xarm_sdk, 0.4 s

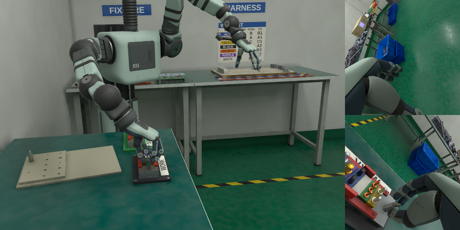R 640 -363 63, 0 -1 -100, 63 77 -1, 15, tips 12 26 104, 20 53 106, 5 53 105, -8 33 55. L 481 289 236, 0 0 -100, -100 0 0, 81, tips 13 10 103, 18 -89 104, 3 -89 105, -11 -90 102. Base. Camera 1299 -837 416, -73 63 -27, 66 75 -3
right.set_servo_cartesian([640.5, -363.5, 63.2, -179.6, 0.1, 140.6])
right.set_gripper_position(154)
right.move_thumb(12.4, 25.7, 104.4)
right.move_index(19.8, 52.9, 105.7)
right.move_middle(5.5, 52.8, 105.0)
right.move_ring(-8.2, 33.4, 54.9)
left.set_servo_cartesian([480.8, 289.1, 235.8, 180.0, 0.0, -90.0])
left.set_gripper_position(850)
left.move_thumb(12.6, 10.3, 103.3)
left.move_index(17.7, -89.0, 104.3)
left.move_middle(3.4, -89.5, 105.3)
left.move_ring(-10.5, -90.1, 102.1)
base.move(0.0, 0.0, 0.0)

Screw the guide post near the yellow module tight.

right.set_servo_cartesian([641.8, -365.0, 56.8, -180.0, 0.0, 150.8])
right.set_gripper_position(149)
right.move_thumb(12.6, 25.7, 104.4)
right.move_index(19.8, 51.9, 105.7)
right.move_middle(5.5, 52.9, 105.0)
right.move_ring(-8.2, 33.3, 54.5)
left.set_servo_cartesian([481.6, 288.7, 235.5, 180.0, 0.0, -90.0])
base.move(0.0, -0.1, 0.0)
